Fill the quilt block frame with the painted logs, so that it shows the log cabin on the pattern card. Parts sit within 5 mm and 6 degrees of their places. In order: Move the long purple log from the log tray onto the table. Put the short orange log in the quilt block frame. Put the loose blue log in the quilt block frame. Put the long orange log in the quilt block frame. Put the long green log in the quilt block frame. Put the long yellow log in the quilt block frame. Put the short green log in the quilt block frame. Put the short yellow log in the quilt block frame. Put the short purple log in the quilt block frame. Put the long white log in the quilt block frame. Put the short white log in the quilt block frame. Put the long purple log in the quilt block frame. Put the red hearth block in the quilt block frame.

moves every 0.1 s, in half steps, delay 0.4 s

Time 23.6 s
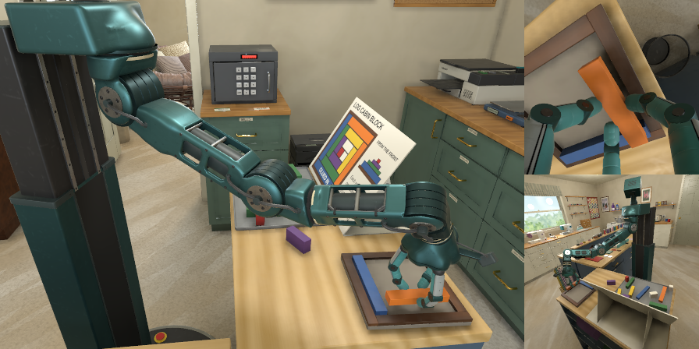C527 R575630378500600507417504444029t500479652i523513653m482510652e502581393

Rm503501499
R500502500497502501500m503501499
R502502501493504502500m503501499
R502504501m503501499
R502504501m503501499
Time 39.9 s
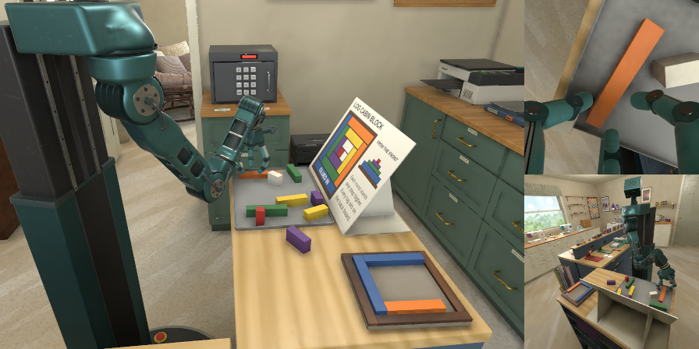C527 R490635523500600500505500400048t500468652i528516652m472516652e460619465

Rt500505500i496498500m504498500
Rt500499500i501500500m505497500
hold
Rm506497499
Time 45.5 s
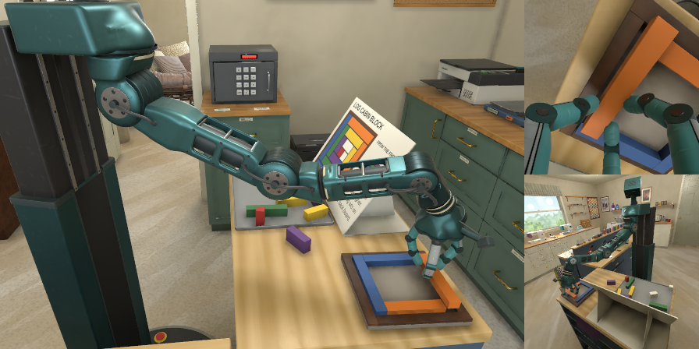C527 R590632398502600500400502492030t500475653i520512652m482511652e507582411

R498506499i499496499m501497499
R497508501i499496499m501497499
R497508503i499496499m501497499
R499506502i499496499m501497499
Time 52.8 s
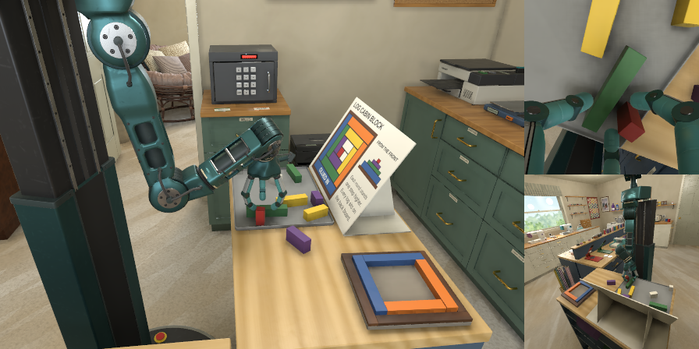C527 R500633464499600500504500400047t500468652i528516652m473516653e444604432

Rt500499500i496498500m505497500
R500500500t500499500m501500500
Ri496498500m500500499
Ri496498500
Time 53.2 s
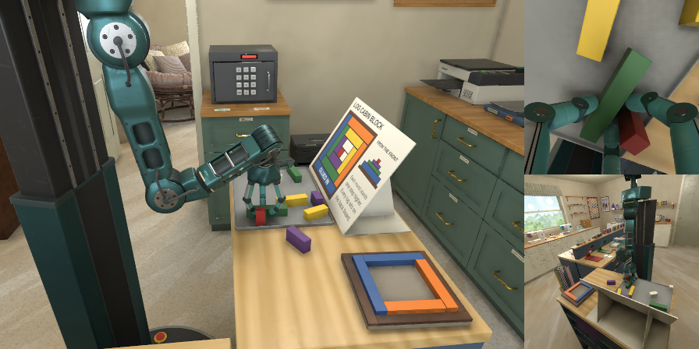C527 R500637464500600500504500400035t500474652i523513652m479512653e442604431

Ri496498500
Ri496497500
Ri495497500
Ri498499500
Rt500505498i496498497m504498498
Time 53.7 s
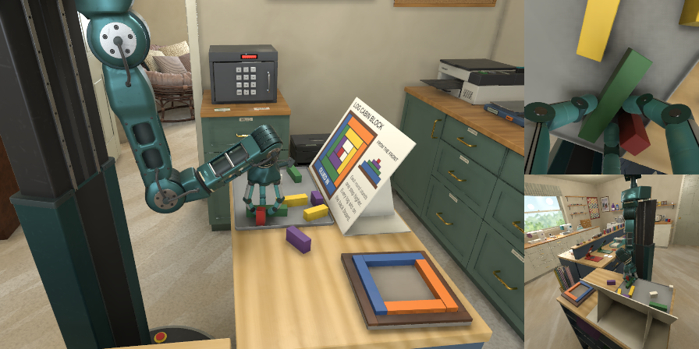C527 R500637464500600500504500400032t500473653i519511653m480512652e442604431

R500498500t500506498i496497497m505497498
R500480500
R500458500
R500444500m502499500
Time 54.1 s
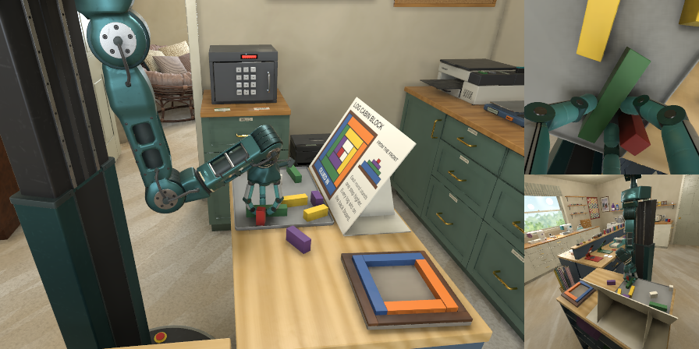C527 R500637464500600500504500400031t500473653i517510653m480512652e442604431

R506440494501504496500
R526444470506520487500
R547450443510536482500
R565464420505552489500
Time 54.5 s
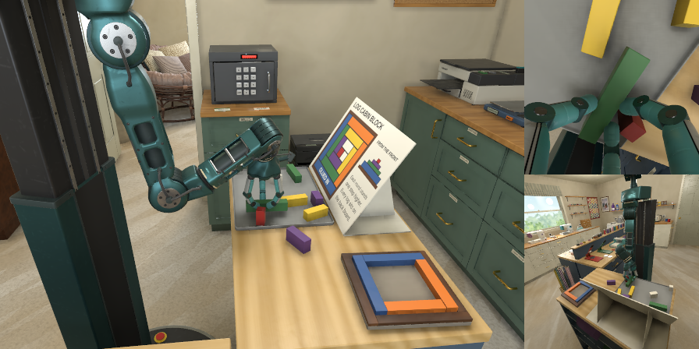C527 R500631464500600500504500400027t500473653i516509652m482510651e443604432

R580474405501562503500
R587484402499564510500i498497499m502498499
R590492400498566512500i498497499m502498499
R588496400499566510500i498497499m502498499
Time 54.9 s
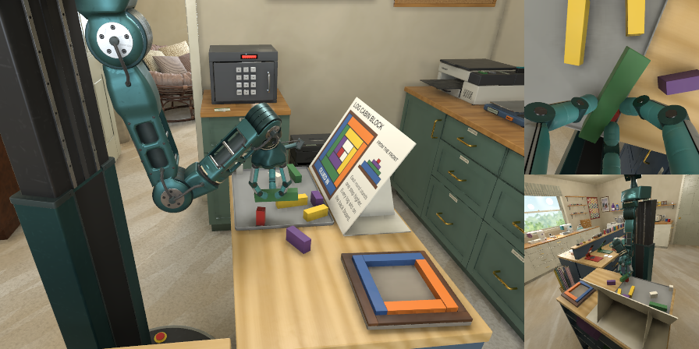C527 R508619456509599504485505401028t500473653i516509652m482510652e447603431

R586498399500566508500i498497499m501498499
R586504399499566504500i498497499m501498499
R586510399497566501500i498496499m501498499
R585516401498566499500i498496499m501497499
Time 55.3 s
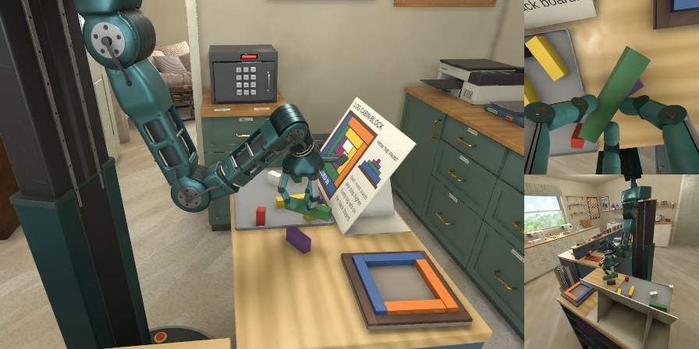C527 R527616434503600501440503420028t500473653i516509652m482510652e460600426

R585522403498564499500i498496498m501497499
R572532418498554499500i498496498m501497499
R553540437496542499500i498496499m501497500
R530542465497524497500i499497499m501497499
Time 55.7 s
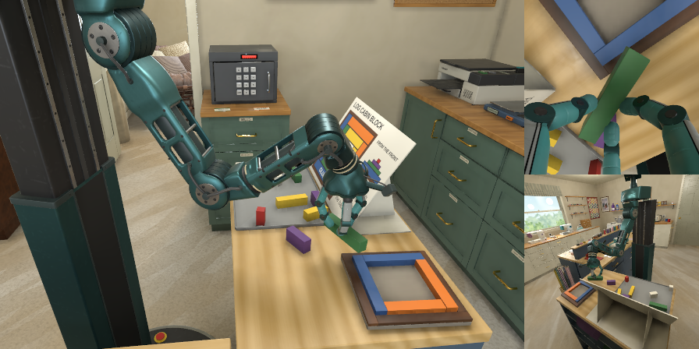C527 R545618412499600501409500459028t500473653i516509652m482510652e473593419

R512538489i499497499m501497499
R500526500i499496499m501497499
R499508502498500499500i498496499m500497499
Ri498496499m500497499
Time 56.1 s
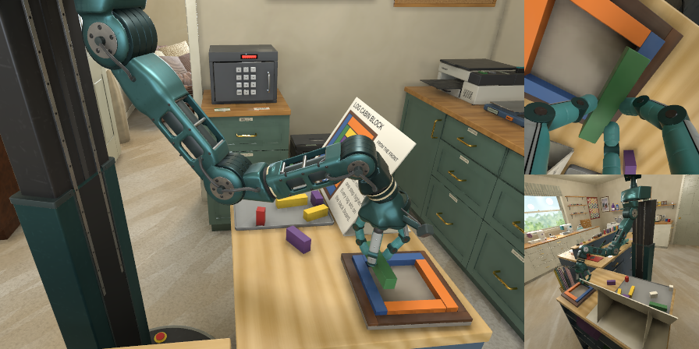C527 R559625396499600501400499495028t500473653i516509652m482510652e482586413

Ri498496499m500497499
R499500502i499497499m500497500
R501502504499502497500i499497499m500497500
R500504506497504495500i499497499m500497500
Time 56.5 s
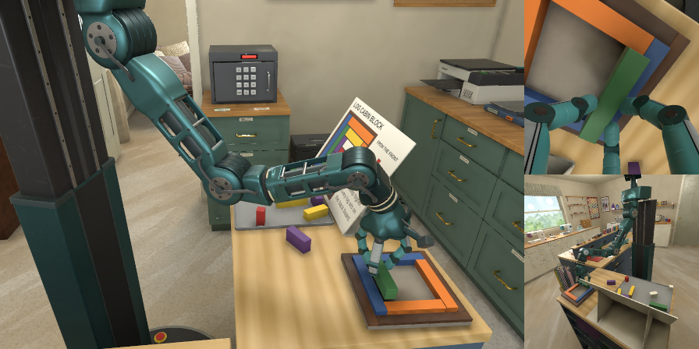C527 R560629395500600501400500496028t500473653i516509652m482510651e481587413

R501504504i498496498m501497499
R502506501i498496498m501497499
R500510500i499497499m501497499
R498516499i499497499m500497499
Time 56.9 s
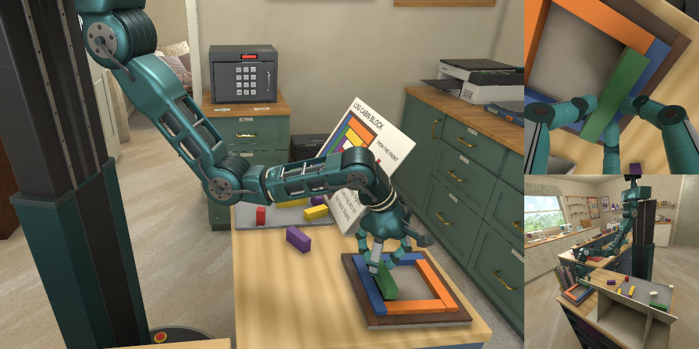C527 R560629396501600500400501497028t500473653i516509652m482510652e481587414

R498516499i499497499m500497499
R497514501i498496499m500497500
R497512501i498496499m499497500
R499512502t500504499i499497499m499498500
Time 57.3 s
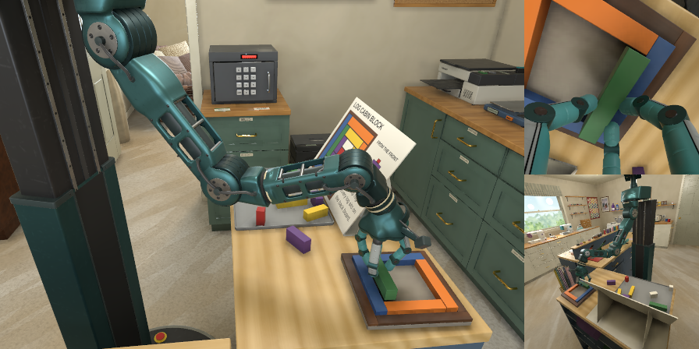C527 R560631396502600499400502498028t500473653i516509652m482510651e480588414

R499512502t500501500i500499500m500499500
R497510501t500499500i501501500m499500500
Rt500499500i502501500m499501500
R499500502t500498500i503502501m498501500
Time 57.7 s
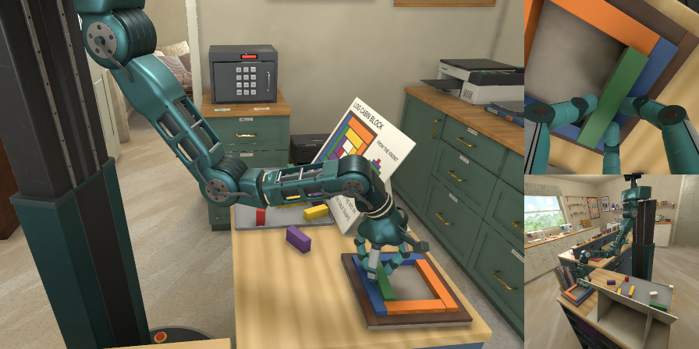C527 R560633396502600499400502498027t500473653i516509652m483510651e479589414

R499498502t500498500i504502501m497502500
R500496500t500495499i508505501m494504500
Ri513508501m492504501
Rt500498500i510506500m493504501
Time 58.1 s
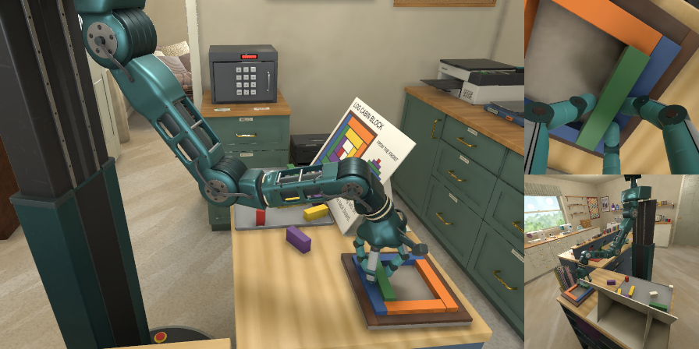C527 R560635396502600499400502498029t500471653i516509651m482510651e479589414

Ri505503500
Rt500501500
R500496500
R499480502
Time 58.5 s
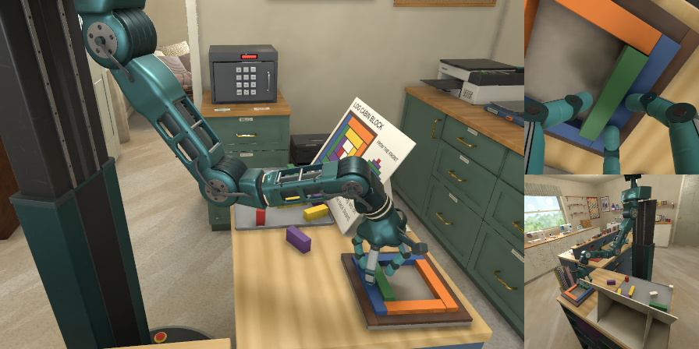C527 R560634396502600499400502498044t500466652i526515653m476514651e479589414

R498464508500496500500
R485458535500478500500m499501500
R470460564499458502500
R456470589501444503500
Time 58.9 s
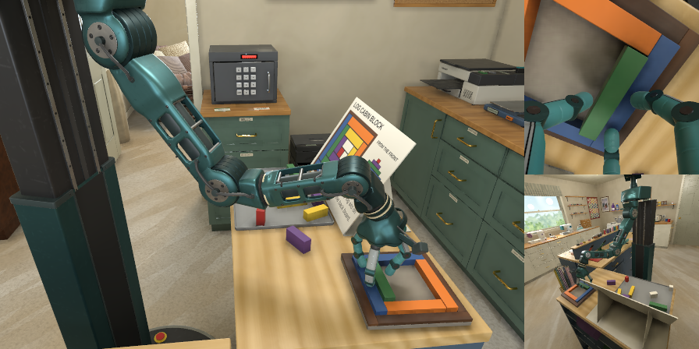C527 R560634396502600499400502498048t500467652i528516652m473516652e479589414

R448478605502434501500
R447484611502430501500
R446488613504430501500
R447492611504430501500
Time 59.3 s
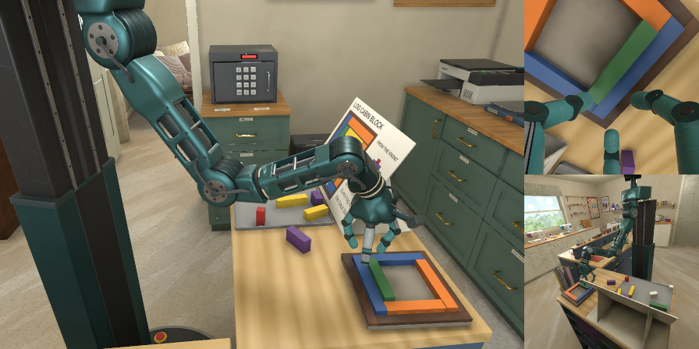C527 R555625406502600499403502476049t500467652i528516652m472516652e477590416

R446496613503428499500
R446500613503428499500
R446502613504430499500
R446504613504430499500
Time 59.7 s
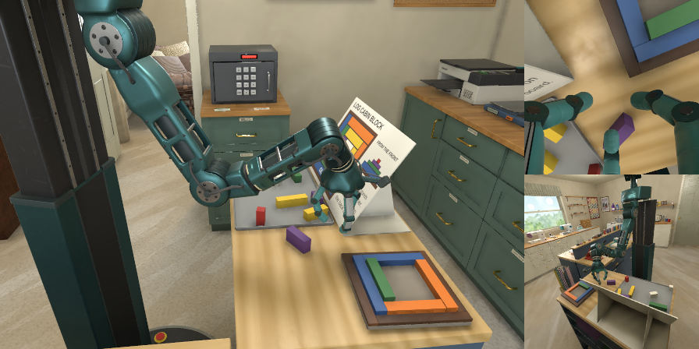C527 R544621430502600501427503431049t500467652i528516652m472516652e472594423

R447508611503430499500
R452514600503436499500
R458520587503444499500
R471522560503462499500
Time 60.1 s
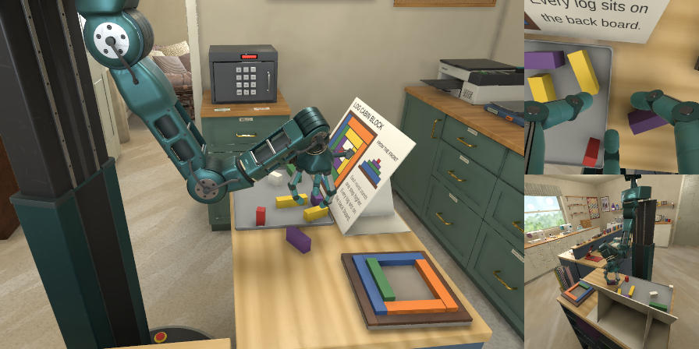C527 R532621454503600504473505404049t500467652i528516652m472516652e468596430

R481522534502478501500
R491516514502490501500
hold
R500500500
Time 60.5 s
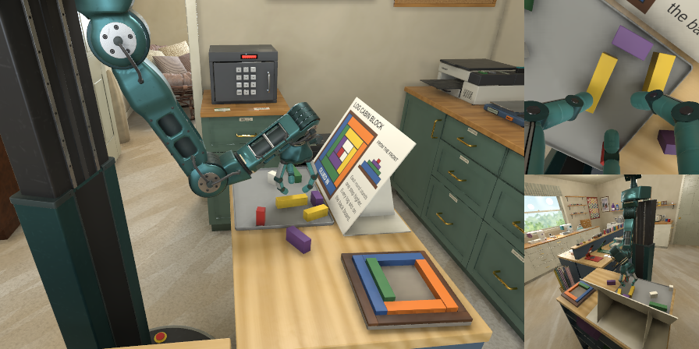C527 R522624475503600506517505402049t500467652i528516652m472516652e466597437

hold
R500500500
R500508500
R499518497
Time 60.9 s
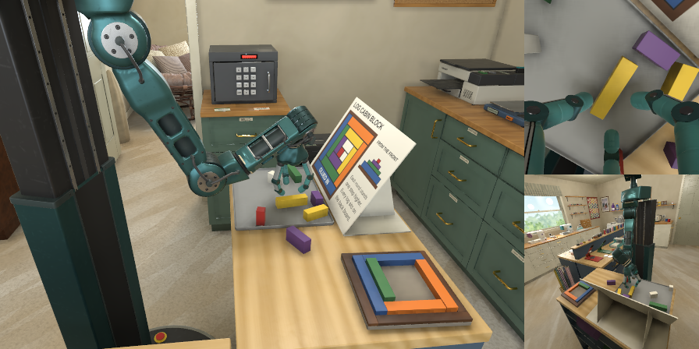C527 R520627477502600507524506403049t500467652i528516652m472516652e465597439

R499528497
R500532500t500502500i498499500m502499500
R500532500t500505500i496498500m503498500
R500528500i496498500
R500520500t500505500i496498500m503498500
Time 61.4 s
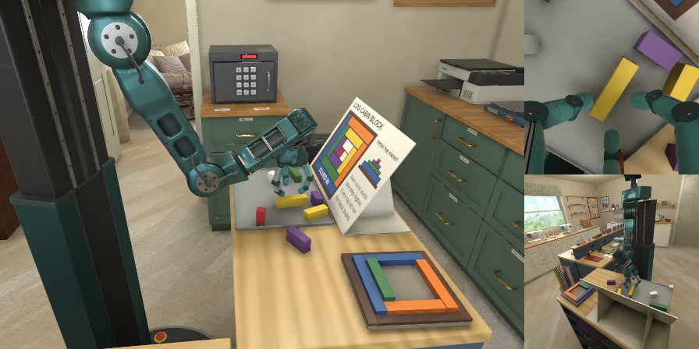C527 R520629477502600507524506403049t500467652i528516652m472516652e464597439

R498512499t500505500i496498500m503498500
Rt500505500i496498500m503498500
Rt500505500i496498500m503498500
Rt500499500i499500500m504498500
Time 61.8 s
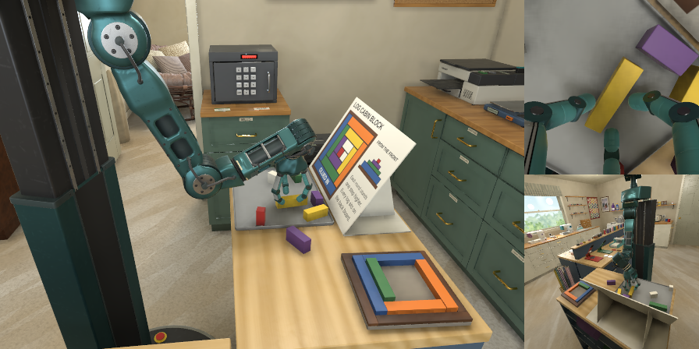C527 R520636477502600507524506403042t500471652i526515652m474515652e462598438

hold
Rm504498500
Rm504498500
Rt500502499i498499499m501499499
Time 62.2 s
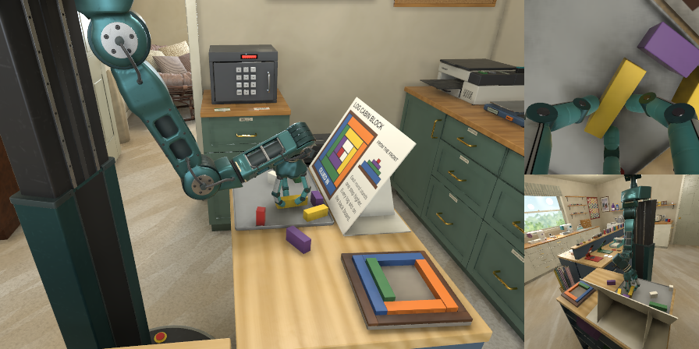C527 R520637477502600507524506403035t500476653i522513653m477514652e462598438

Rt500506498i494497498m504498498
hold
hold
R500480500t500504499i497498499
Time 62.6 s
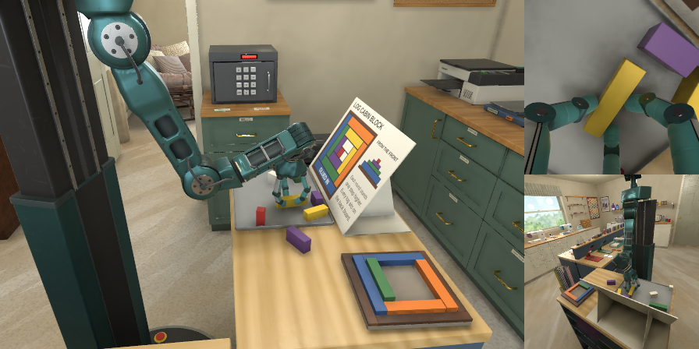C527 R520637477502600507524506403034t500473653i522513653m480512653e462598438

R500458500i498499499
R502446501m502498499
R500440500500502500500
R501436498
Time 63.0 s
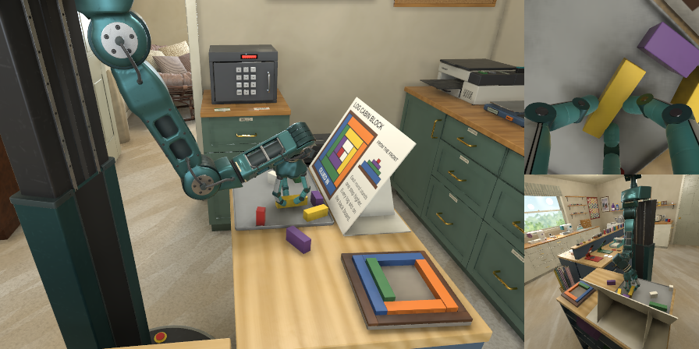C527 R520637477502600507524506403030t500475652i519511652m481511652e462598438

R505436491501504498500
R525442466505520491500i499498499m502497499
R547452437509538486500i499498499m502497499
R563464413504550493500i497498499
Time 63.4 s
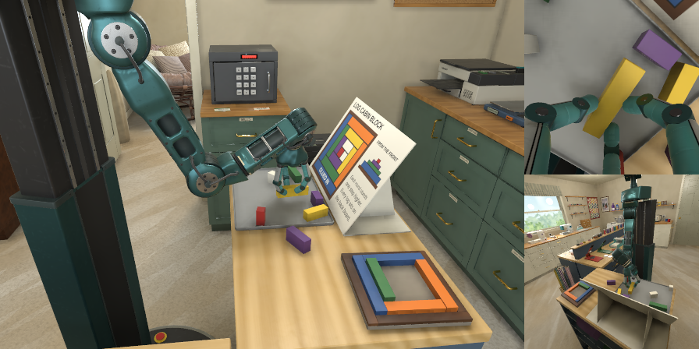C527 R520626477503600507523506403030t500474653i519511652m481511652e465597439

R573472401498558506500
R580482397496562511500
R582488398496562513500
R580492397497562510500
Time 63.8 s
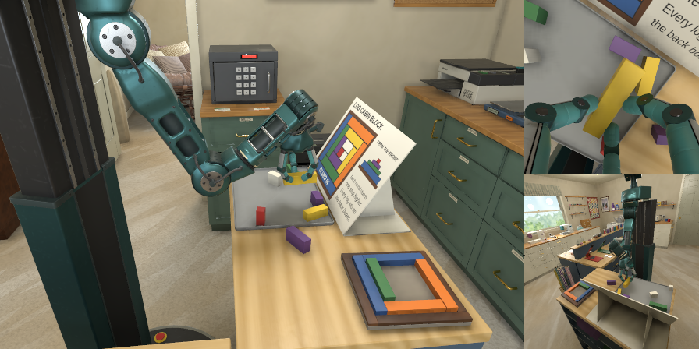C527 R525614470510599509509509401030t500474653i519511652m481511652e468596436

R578496397498562506500
R576500396497564501500
R578502397496564499500
R579508395497562497500
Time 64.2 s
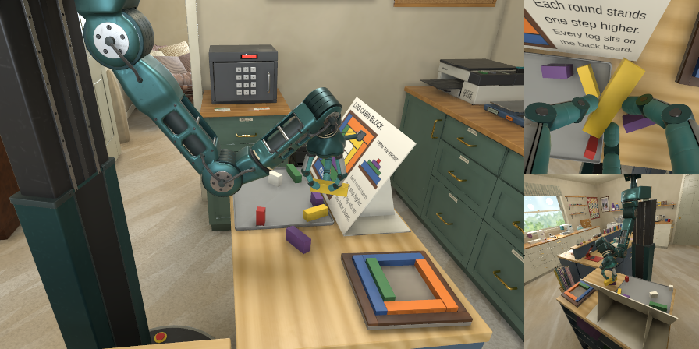C527 R542609448506600504463506407030t500474653i519511652m481511652e478591429

R581512395497562497500
R578518399497562497500
R575524402497560495500
R564534417497550495500
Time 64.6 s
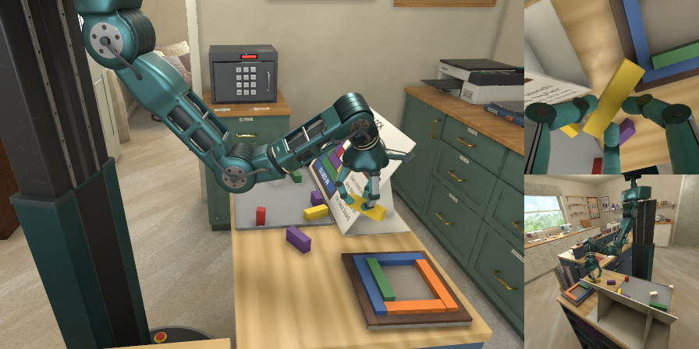C527 R559609425503600501425503434030t500474653i519511652m481511652e487584421

R549540438497538495500
R528544465497522497500
R510546488
R502544501499502497500
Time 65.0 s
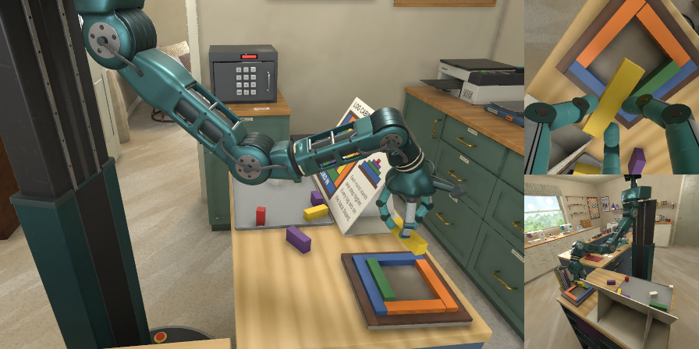C527 R577613403504600499403504475030t500474653i519511652m481511652e495574414

R501538503
R501522503
hold
hold
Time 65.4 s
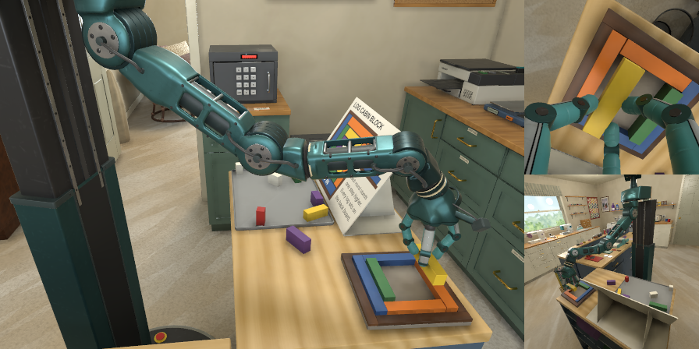C527 R583622393505600497400505494030t500474653i519511652m481511652e499568411

hold
R499502502496500499500
R501504504495500496500
R501504504
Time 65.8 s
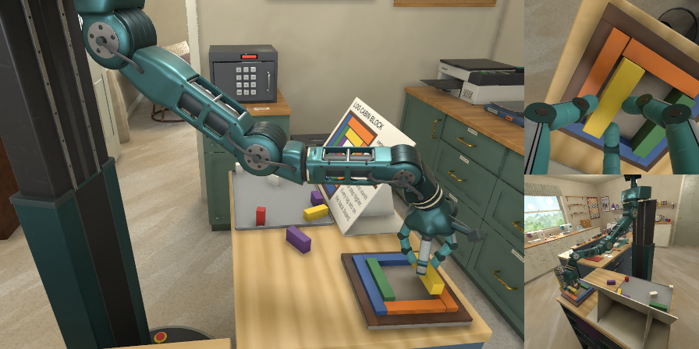C527 R584627394506600497400506494030t500474653i519511652m481511652e499569411

R501504503
R500510500
R500516500
R501516498
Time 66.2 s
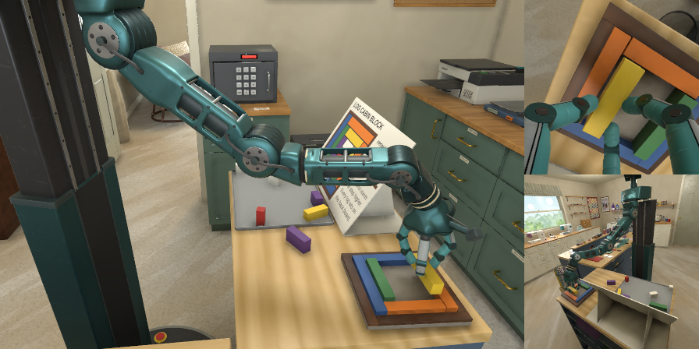C527 R584628394507600495400507494030t500474653i519511652m481511652e498570412

R500518500
R503516499
R503516499
R503512499
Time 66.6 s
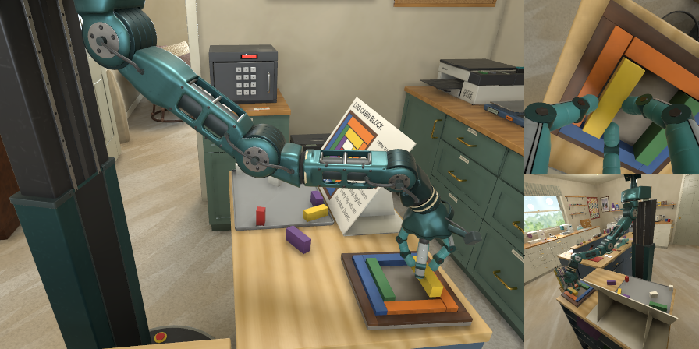C527 R584630394507600495400507494030t500474653i519511652m481511652e498570412

R501510498t500504499i498499499m502499499
R503506499t500501500i499500500m501500500
R500504500t500499500i501500500m499500500
Rt500498500i501501500m499501500
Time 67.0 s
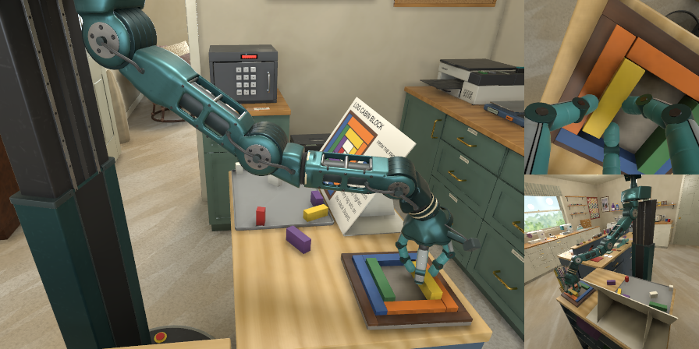C527 R584634394507600495400507494030t500474653i519511652m481511652e499569412

R500502500t500498500i502501500m498501500
R502500501t500497500i503502500m497502500
R502498501t500494500i506504500m494504500
R500498500t500492500i507504501m493504501
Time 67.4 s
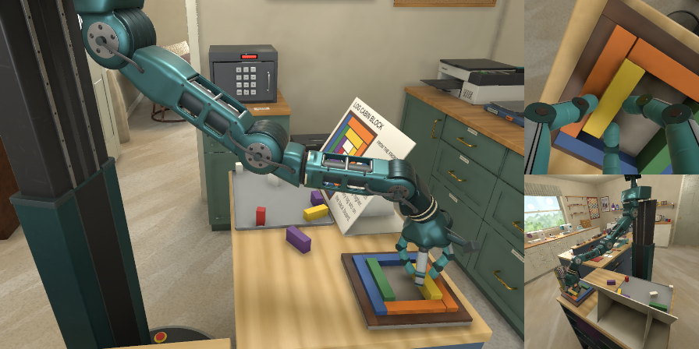C527 R585635394508600495400507494031t500473653i519511652m481511652e499568412

Rt500496500
Rt500499500
Rt500502500i502501500
R500496500
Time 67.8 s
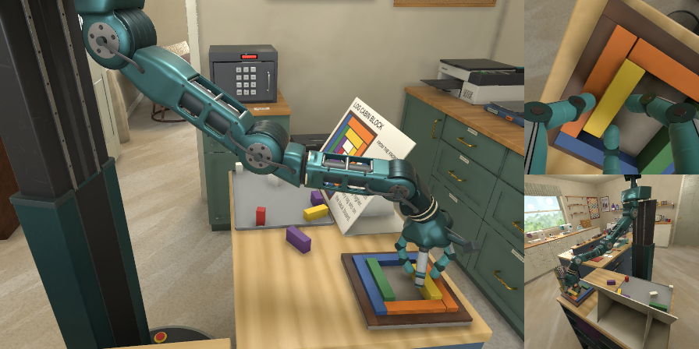C527 R585635394507600495400507494040t500469653i523514652m477514652e499568412

R500480500
R502460501
R515442500497498497500
R529428503492494498500
R536410518484484503500
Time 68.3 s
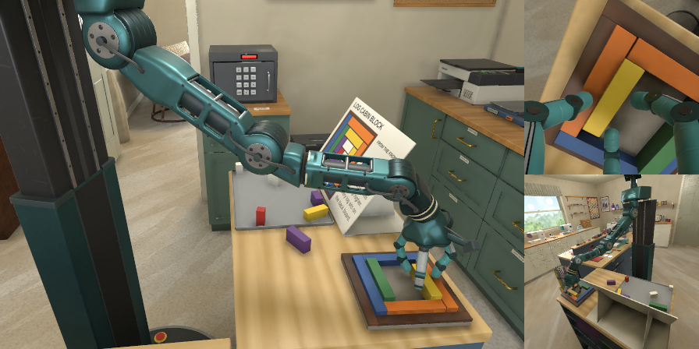C527 R585634394507600495400507494048t500467653i528516652m473516653e499568412

R535392534477474512500
R525386548471470518500
R513386559468466522500
R502388568470464522500
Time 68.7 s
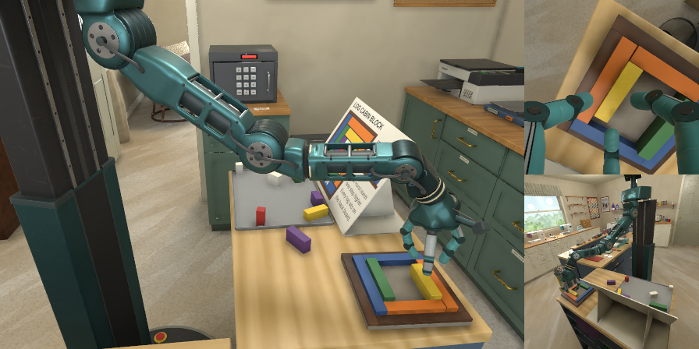C527 R588623394509599492401508492048t500468653i528516652m473516653e501567412

R494392573474466523500
R488400580476466524500
R481408586480464525500
R476420597486460525500
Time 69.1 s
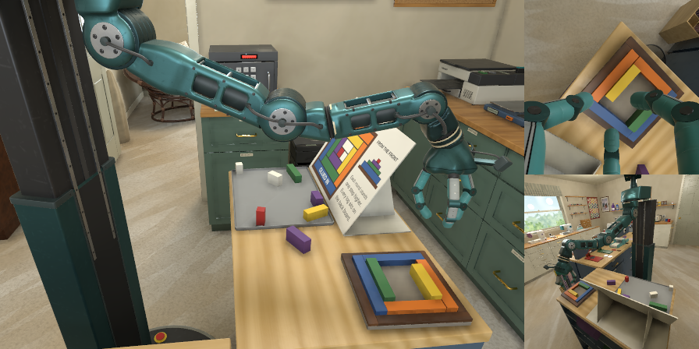C527 R593599403502596473405493470048t500468653i528516652m473516653e510552420

R472430604490458524500
R467444611495456524500
R466458615500452521500
R465478619504450520500
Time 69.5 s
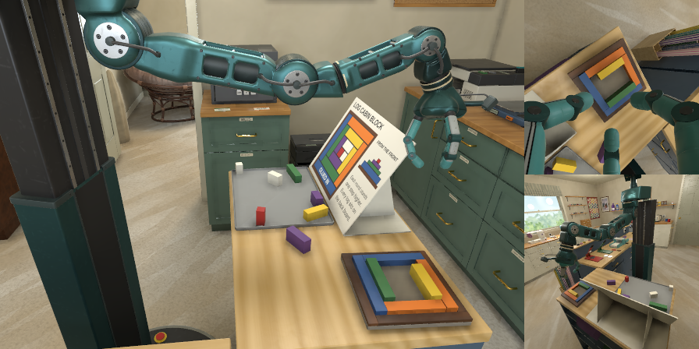C527 R590576420495589455419470449048t500468653i528516652m473516653e515537433

R463494620508448521500
R461508618512448521500
R459522617516446517500
R458536615516448515500
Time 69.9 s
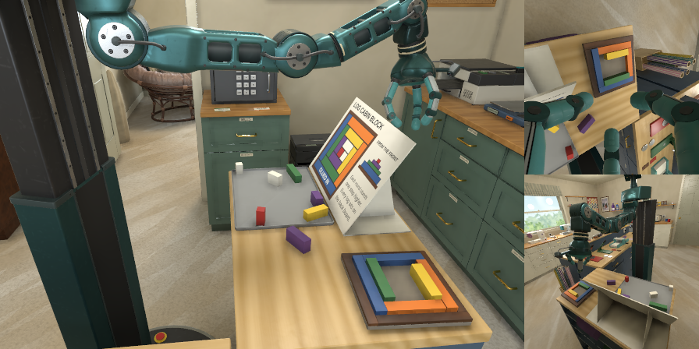C527 R583563444498586449447456427048t500468653i528516652m473516653e515528447

R458546608516452515500
R455554603517454514500
R451562598519458512500
R448570593520462510500
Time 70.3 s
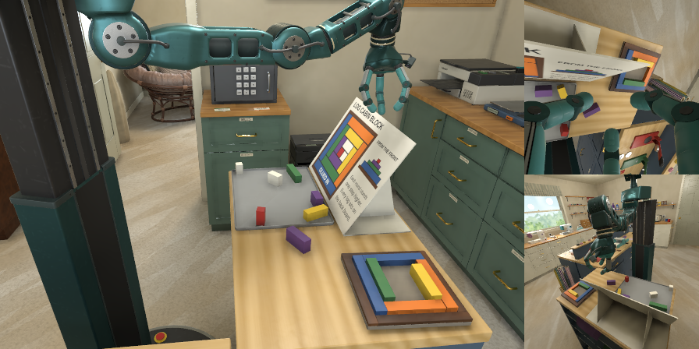C527 R575565471505590456487457410048t500468653i528516652m473516653e512527458

R448576586518464510500
R446580578518466510500
R442586572518470510500
R438592564517472507500
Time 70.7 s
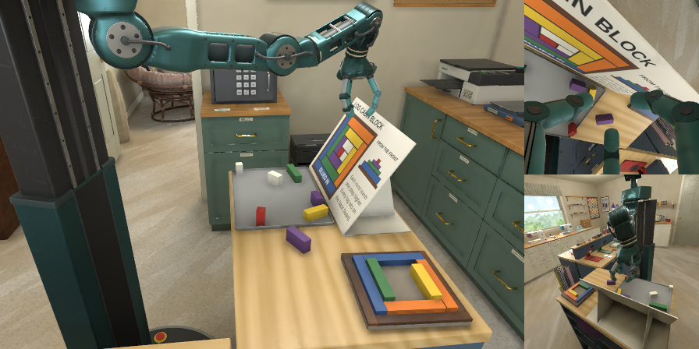C527 R565576494509595470524469408048t500468653i528516652m473516653e507533466

R436594558515476507500
R432596550515478507500
R433594542513480506500
R435590528510484507500
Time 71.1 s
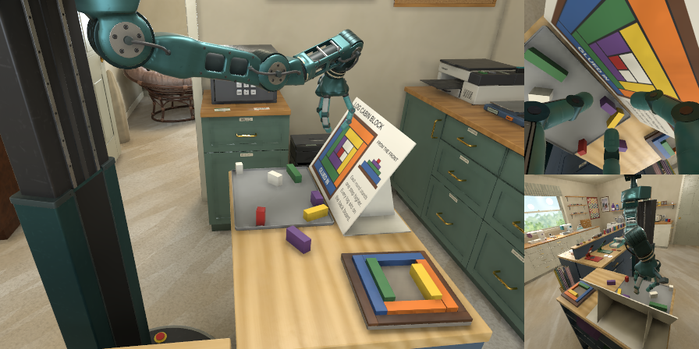C527 R553594512507599485549483414048t500468653i528516652m473516653e501544471

R440580519508488507500
R456560507505492504500
R471542499503494503500
R486520498
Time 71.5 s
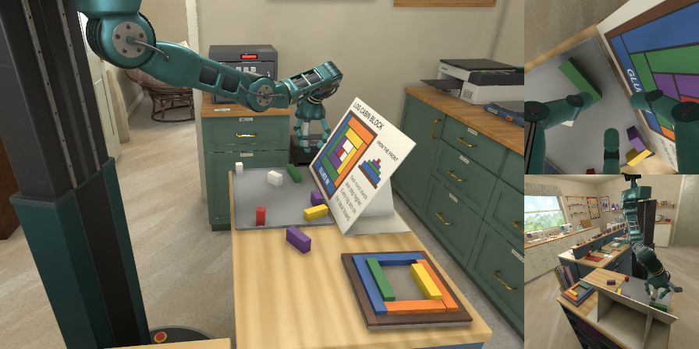C527 R538615524504600496564494423048t500468653i528516652m473516653e493558474

R494506498499500502500
hold
hold
R498512499
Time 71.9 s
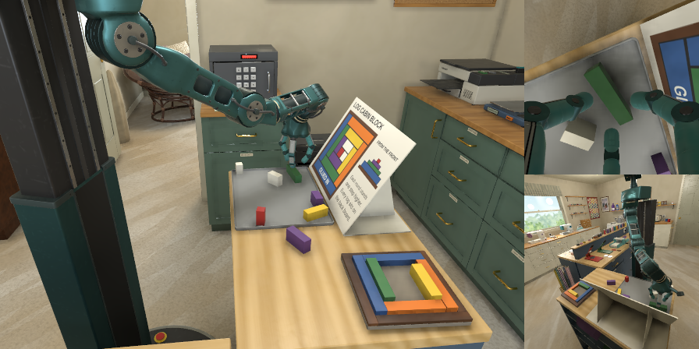C527 R528629526501600500569499428048t500468653i528516652m473516653e488566473

R496522499t500503500i498499500m503498500
R496528499t500506500i496498500m505497500
R498526499
R500520500t500506500i496498500m505497500
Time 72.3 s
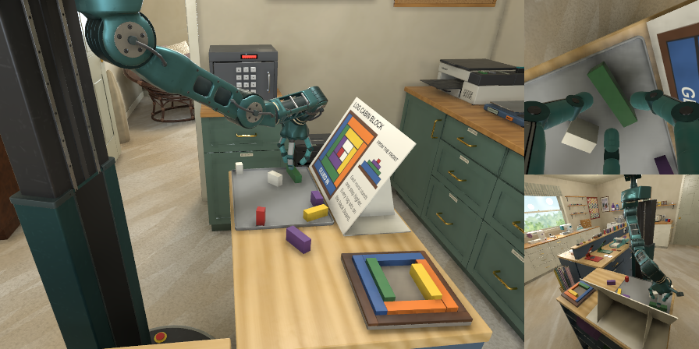C527 R527630526500600500569500428048t500468653i528516652m473516653e487567473

R500512500t500505500i496498500m505497500
R500506500t500505500i496498500m505497500
Rt500506500i496498500m505497500
Rt500506500i500500499m502499500
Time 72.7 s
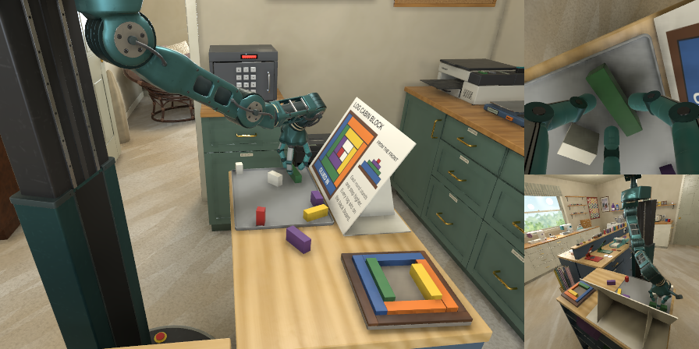C527 R526635526500600500569500428040t500473653i526515652m476514653e487566473

Rt500506499i500500499m500500499
Rt500502499i496498499m503498499
Rt500502498i491495497m507496497
hold
